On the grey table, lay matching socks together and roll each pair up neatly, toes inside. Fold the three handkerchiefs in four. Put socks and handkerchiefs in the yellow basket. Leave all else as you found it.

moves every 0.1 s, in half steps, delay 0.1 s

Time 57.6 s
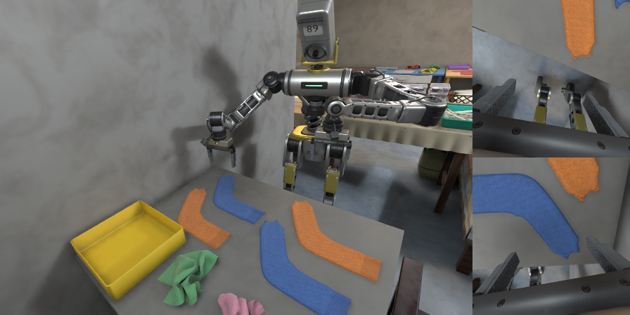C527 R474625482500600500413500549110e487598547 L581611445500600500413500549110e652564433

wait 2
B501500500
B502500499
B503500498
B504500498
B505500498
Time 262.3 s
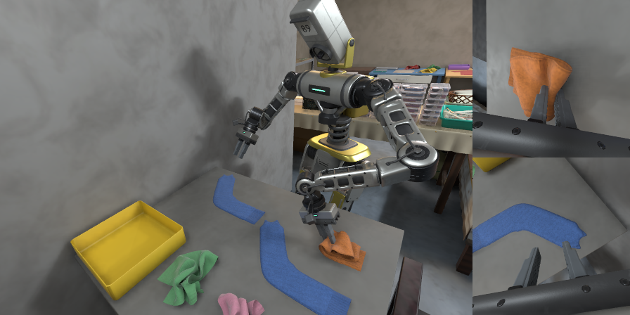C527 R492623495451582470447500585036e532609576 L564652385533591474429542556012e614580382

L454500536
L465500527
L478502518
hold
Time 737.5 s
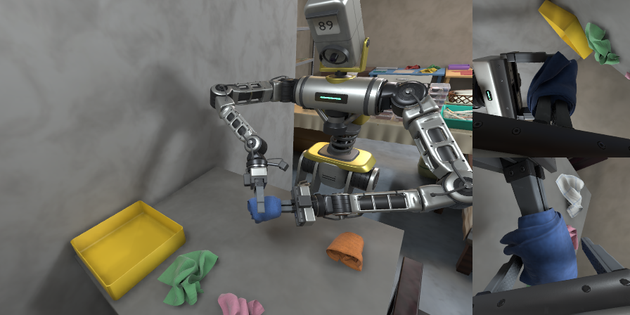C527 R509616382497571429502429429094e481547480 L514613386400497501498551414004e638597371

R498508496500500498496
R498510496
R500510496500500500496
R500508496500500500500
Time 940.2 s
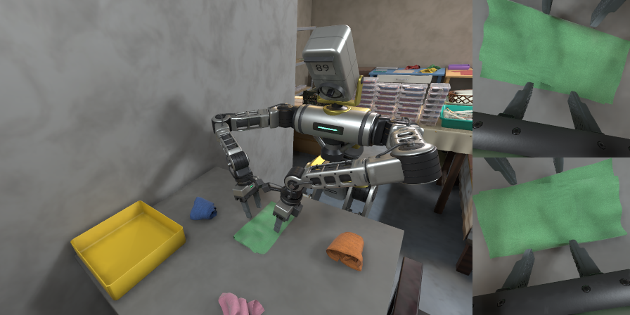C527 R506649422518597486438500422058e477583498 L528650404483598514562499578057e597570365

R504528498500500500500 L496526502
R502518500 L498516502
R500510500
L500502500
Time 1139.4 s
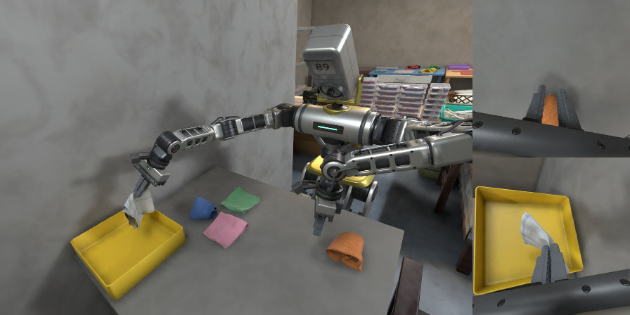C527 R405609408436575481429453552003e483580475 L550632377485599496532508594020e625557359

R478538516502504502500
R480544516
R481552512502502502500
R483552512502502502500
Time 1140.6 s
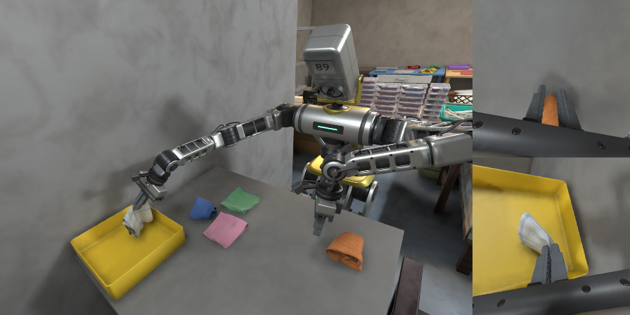C527 R399625413434573485432450554003e484587473 L550632377485599496532508595020e625557359

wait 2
R502502498500500498500
R504504496498500498500
R507508493496500496500
R511514491495500493500
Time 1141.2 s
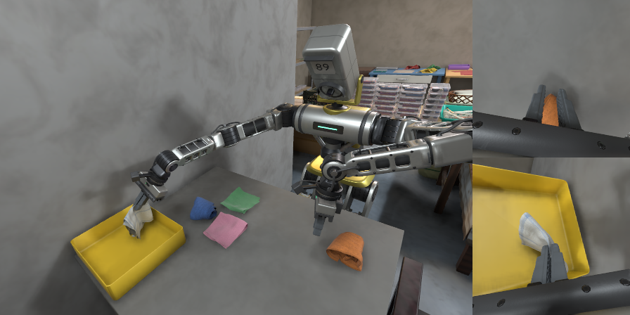C527 R399626412434574485432451554003e485587473 L550632377485599496532508595020e625557359

R515514487493500491500
R515512489493500491500
R515510489495500491500
R515510487495500493500
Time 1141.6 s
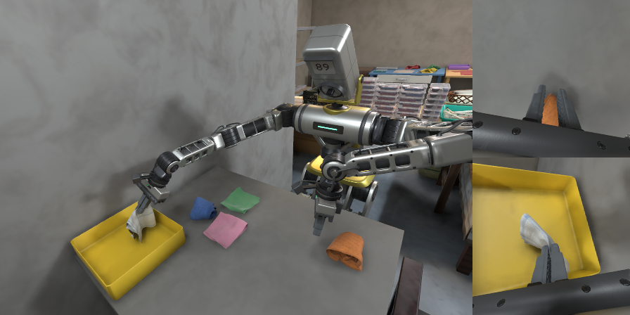C527 R401628410438576482430456556003e485588473 L550632377485599496532508595020e625557359

R517508486493500493500
R515508487493500491500
R515506487495500491500
R517506486495500493500
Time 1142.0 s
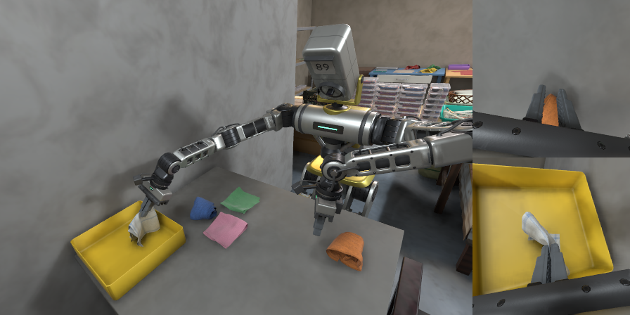C527 R405630407443579478427464558003e485589473 L550632377485599496532508594020e625557359

R517508488493500493500
R515510489493500491500
R513512487495500491500e502496498
R515514487495500493500
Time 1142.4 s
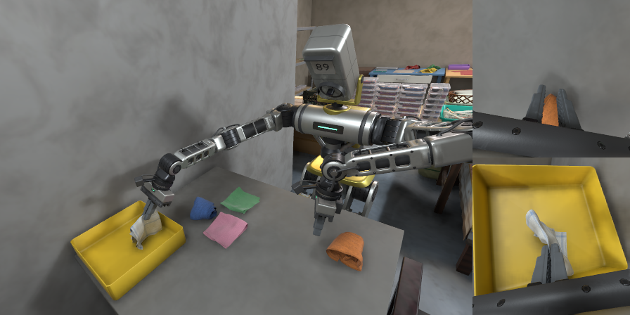C527 R408632405447581474425470559003e485591473 L550632377485599496532508594020e625557359

R513512489495500493500
R513514491495500491500
R509512491495500493500
R507508495
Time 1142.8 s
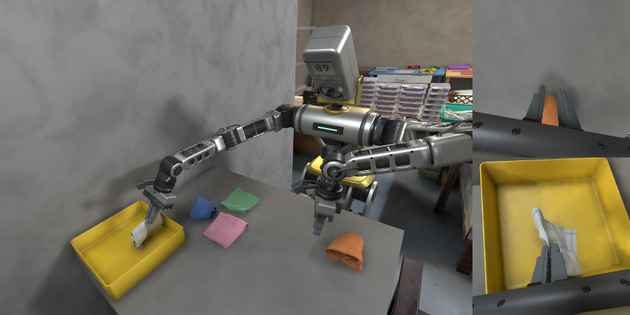C527 R412635402452583471424477560003e485591473 L550632377485599496532509594020e625557359

hold
hold
hold
hold
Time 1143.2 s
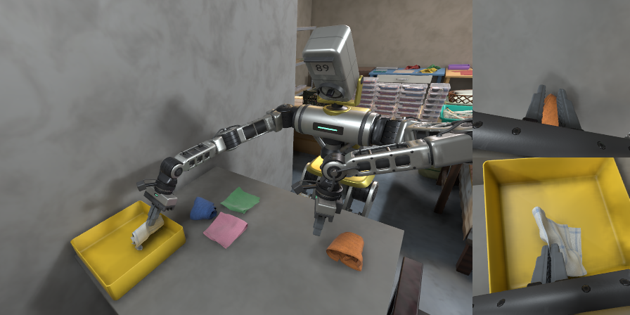C527 R413636401453583469423479561003e485592473 L550632377485599496532508595020e625557359

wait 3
R500496500
R498492502498500500500
R498486504496500500500
R498480504494500499500
R496478504494500501500
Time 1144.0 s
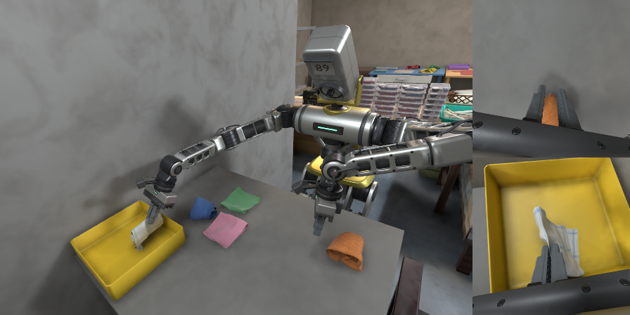C527 R412634402453583468423480561003e484591474 L550632377485599496532508594020e625557359

R493478507496500502500
R493480507496500500500
R491482507494500499500
R491484509494498501500
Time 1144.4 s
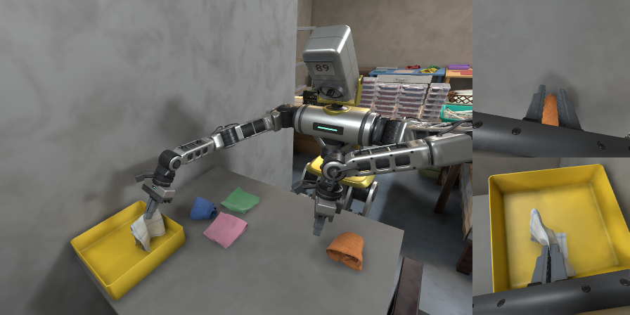C527 R411629403453581465423482562003e483590477 L550632377485599496532508594020e625557359

R491484509496498504500
R489484511496500504500
R487486511496500504500
R485488513496500504500
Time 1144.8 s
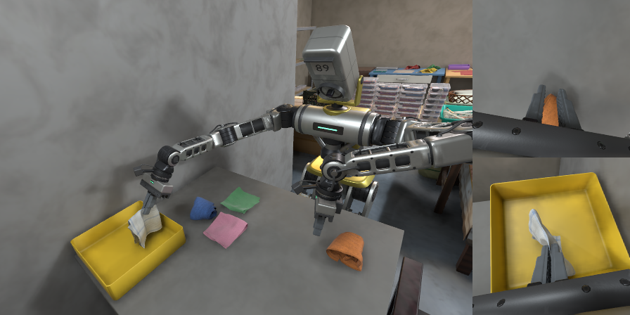C527 R409626405452579462423483562003e482590481 L550632377485599496532508595020e625557359

R485488513496500504500
R489492511
R493496507
hold
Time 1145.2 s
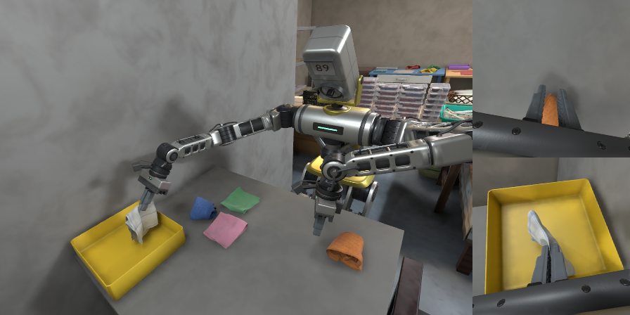C527 R406624408450577460423483562003e481590484 L550632377485599496532508594020e625557359

hold
hold
hold
hold
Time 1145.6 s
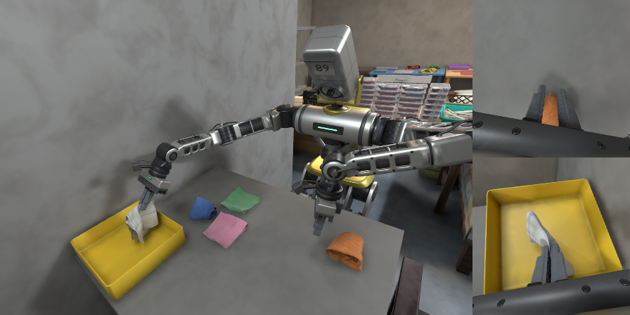C527 R406624408450577460423483562003e481590484 L550632377485599496532508595020e625557359

hold
hold
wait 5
R498500500498502500500
R498500500498506500500
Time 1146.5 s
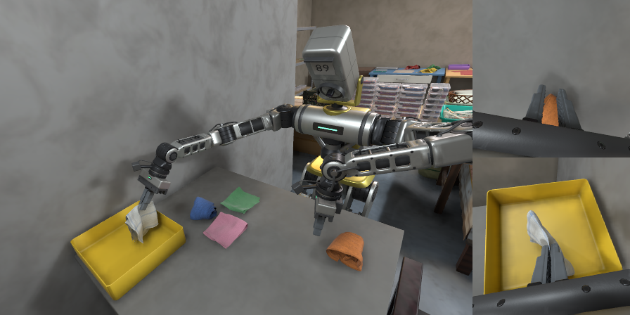C527 R406624408450577460423483562003e481590484 L550632377485599496532508594020e625557359

R496500502498512500500
R494500501496516502500
R494500501496520500500
R494500503496520500500
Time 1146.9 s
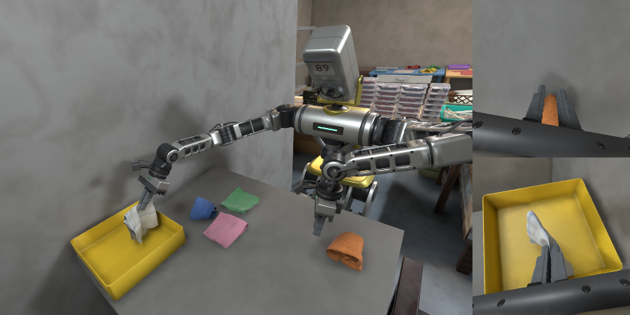C527 R405624408447576462428484568003e481590483 L550632377485599496532508595020e625557359

R494500501494520499500
R494500501494520499500
R494500501496522500500
R494500501496520500500
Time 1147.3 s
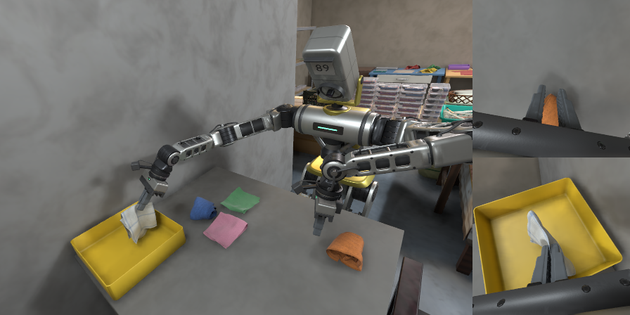C527 R403624409442575468439488579003e481590481 L550632377485599496532508594020e625557359

R494500501496520500500
R494500503496520500500
R494500501496520500500
R494500501494520499500
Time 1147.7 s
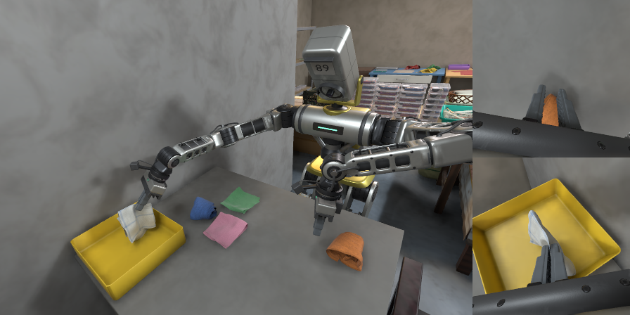C527 R402624409438574475452490587003e483589478 L550632377485599496532508595020e625557359

R494500501496520500500
R494500501496520500500
R496500502496516500500
R498500502498510500500
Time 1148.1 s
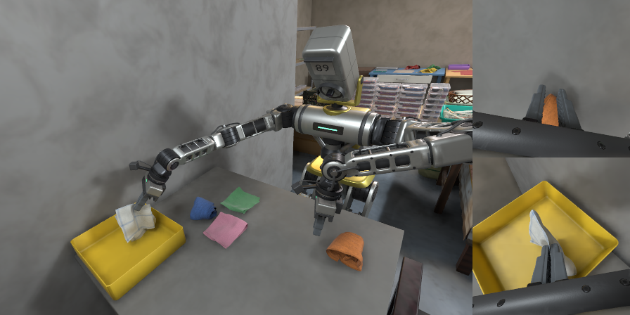C527 R401624409435574481466493594003e485588473 L550632377485599496532508595020e625557359

L500500500
hold
hold
hold
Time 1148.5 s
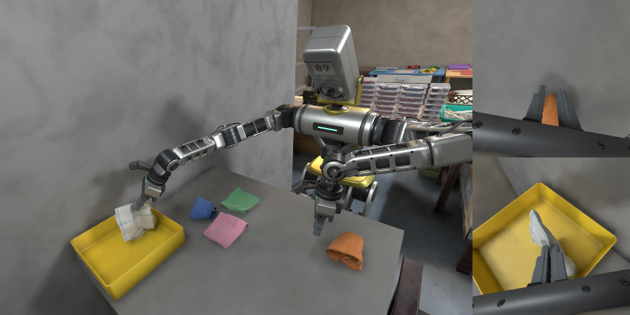C527 R400624410435574484470494595003e485588472 L550632377485599496532508594020e625557359

hold
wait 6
R500504498
R500510498500498500500
R504520496
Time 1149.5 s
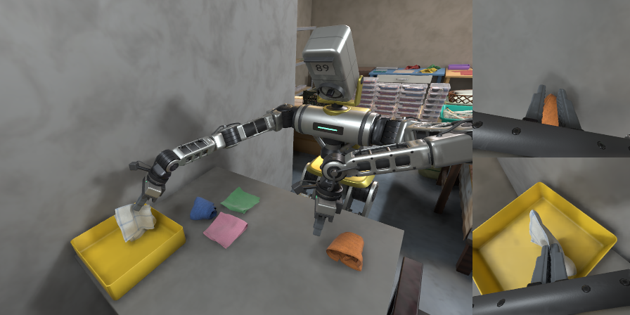C527 R401625410435574484470494595003e485588471 L551632377485599496532508595020e625557359

R507526495500496500500
R509526493502492500500
R511522491504488500500
R515516489504484500500
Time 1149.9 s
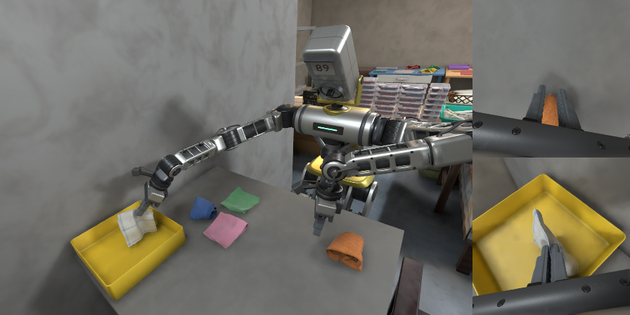C527 R402630408435574481465493593003e485591472 L550632377485599496532508595020e625557359

R521514486504478500500
R524512484504476498500
R524510482504476498500e494504520
R524510482504474498500
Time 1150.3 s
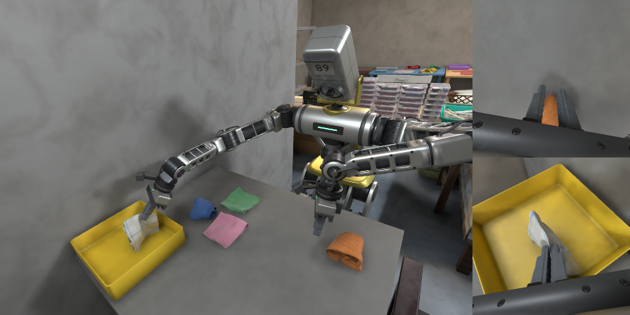C527 R407633405439575474451491587003e484594477 L550632377485599496532508594020e625557359

R522512484504474496500
R522514484504476496500
R520512484504478496500
R515510487504484498500
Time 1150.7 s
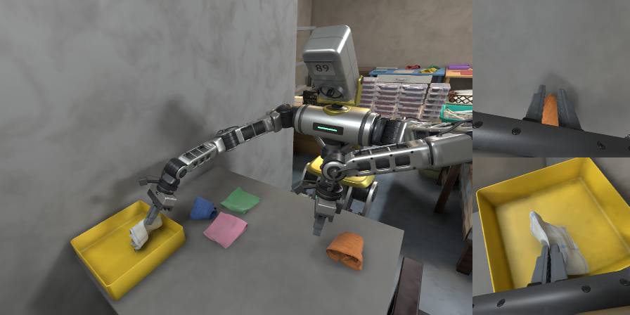C527 R411635402446577466435489576003e483595479 L550632377485599496532508594020e625557359

R509506493502490498500
R504504496502494498500
hold
hold
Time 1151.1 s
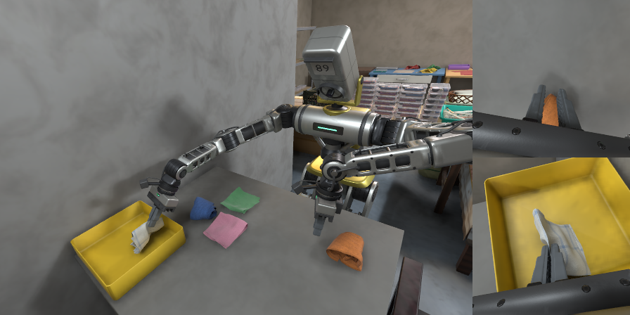C527 R413636400450578463430488570003e483595478 L550632377485599496532508595020e625557359

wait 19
R502502498
R504506496500498500500
R511512493502496498500
R513518491504494496500
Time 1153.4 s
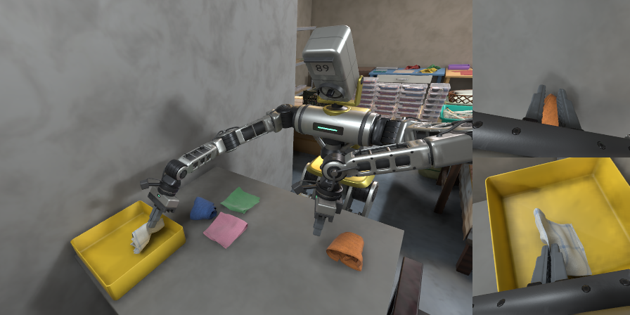C527 R414637400450579463429488570003e484595478 L551632377485599496532508594020e625557359

R515520491504492496500
R515520491504492496500
R513518489504494496500
R513518489505496494500
